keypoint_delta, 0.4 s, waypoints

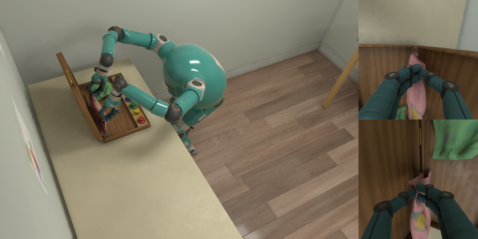R -384 1398 1286, -37 91 -19, 80 42 43, 0, tips 0 -14 145, 12 3 146, -12 3 146. L -290 1396 1108, -36 91 -19, -81 -41 -41, 0, tips 0 11 146, 12 -2 147, -12 -2 147. Base. Camera 1554, 6 78 62, 100 -8 0

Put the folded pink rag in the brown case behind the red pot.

R563571535493496495499500499t500503499i500498499m500498499 L563570533497498497496499497t500492497i500506498m500506498 B500500500
